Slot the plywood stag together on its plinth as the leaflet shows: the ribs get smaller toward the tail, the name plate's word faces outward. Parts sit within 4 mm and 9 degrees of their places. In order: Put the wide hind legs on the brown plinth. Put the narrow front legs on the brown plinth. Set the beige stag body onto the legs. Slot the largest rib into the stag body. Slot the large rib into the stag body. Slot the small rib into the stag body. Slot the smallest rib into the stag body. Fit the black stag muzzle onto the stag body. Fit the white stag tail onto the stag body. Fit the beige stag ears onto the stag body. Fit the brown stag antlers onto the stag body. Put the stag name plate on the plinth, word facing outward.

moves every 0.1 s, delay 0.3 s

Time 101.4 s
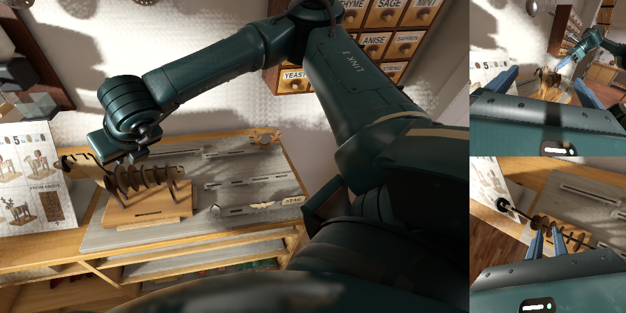C544 R440582335450579537567507574020e530523347 L379569299568489572573500431110e393594208 E460544

R539523497502482504500
R539524497502482504500
R538525496502482504500
R536526494503482504500
R534527493503481504500
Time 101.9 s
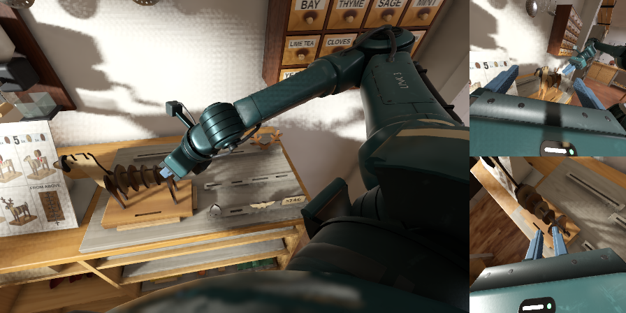C544 R461593334435573522538506592020e563534346 L379569299568489572573500431110e393594208 E460544

R532527493503481504500e538515472
R526523494503483504500e528512477
R521520494503484503500e518507484
R516518495503485503500e510503490
R512518496502487503500e504503495
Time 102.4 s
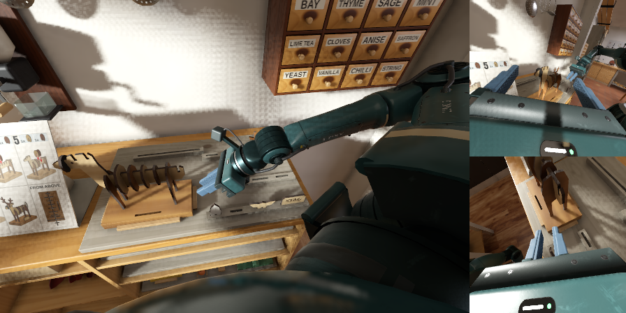C544 R480607331426568502506503600020e589543333 L379568299568489572573500431110e393594208 E460544

R508516497501491502500e500502499
R503512499e497502502
R500507499e496501502
R500503499e499501501
R500501500
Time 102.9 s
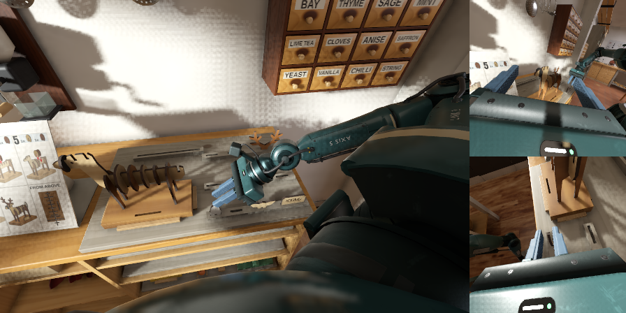C544 R486616329424564488485500599020e594546328 L379569299568490572573500431110e393594208 E460544

hold
hold
R500501500
R500507500
R501514500
R501516500
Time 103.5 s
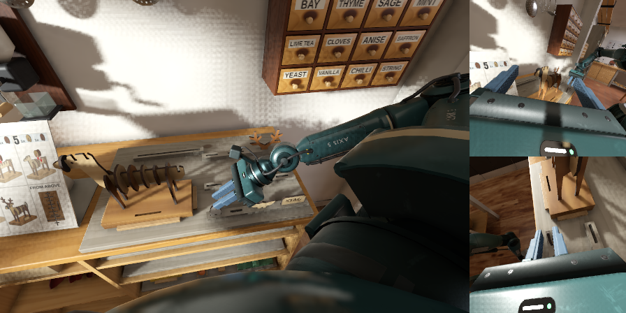C544 R486618329424564488484499599020e593546328 L379569299568490572573500431110e393594208 E460544

R500514499
R500509499
R500504500
Re501502498
R500501500
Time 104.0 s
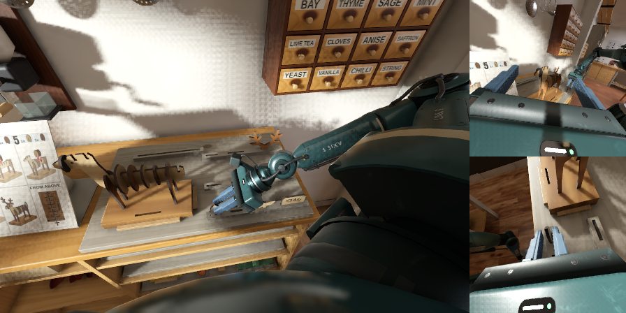C544 R486624328424564488484499599020e591547331 L379569299568490572573500431110e393594208 E460544

R501501500499500499500
R500500501499500500480
R500499501500500500500
R500500500
hold
